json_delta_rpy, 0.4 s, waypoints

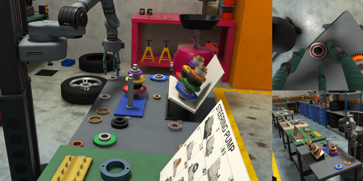R 408 260 12, 0 0 -100, 35 94 0, 70. Base. Camera 216 -1430 583, 18 91 -38, 98 -19 2

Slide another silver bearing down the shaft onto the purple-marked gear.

{"arm": {"position": {"x": 1.1, "y": 1.4, "z": -31.5}}, "base": {"forward": 0.0, "left": -0.2, "turn_left": 0.0}}
